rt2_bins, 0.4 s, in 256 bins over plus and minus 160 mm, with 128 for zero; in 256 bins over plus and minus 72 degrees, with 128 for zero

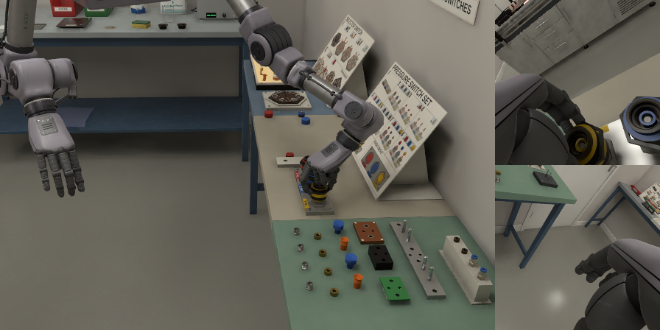R 350 -300 213, 0 0 -100, 100 0 0, 96, tips 15 -12 123, 26 105 124, 5 106 125, -16 106 122, -40 102 103. L 500 302 63, 0 0 -100, 32 95 0, 45, tips 16 -17 124, 23 -77 125, 5 -76 125, -12 -42 56, -28 -39 51. Base. Camera 1361 -521 781, -72 49 -49, 56 83 1

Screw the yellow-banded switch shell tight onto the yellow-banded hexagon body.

0 128 128 128 128 128 128 0 128 128 128 128 128 128 128 128 128 128 128 128 128 128 128 128 128 128 128 128 128 136 126 150 133 129 115 130 128 117 131 128 128 128 128 128 128 128 128 128
